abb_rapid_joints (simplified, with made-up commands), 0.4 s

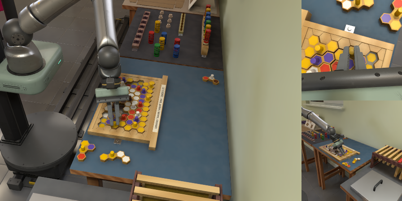R joints -27 53 -71 112 60 29 -2, 518 -305 37, 20 -52 -83, -94 -35 0, 10. Torso joints 348. Base. Camera 700 -995 779, -7 74 -67, 99 14 6
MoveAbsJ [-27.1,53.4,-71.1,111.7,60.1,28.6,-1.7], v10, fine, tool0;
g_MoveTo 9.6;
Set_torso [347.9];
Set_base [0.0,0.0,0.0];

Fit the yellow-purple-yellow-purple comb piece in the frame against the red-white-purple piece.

MoveAbsJ [-27.0,53.5,-71.1,111.6,60.0,28.7,-1.6], v10, fine, tool0;
g_MoveTo 25.7;
Set_base [0.1,0.1,0.0];
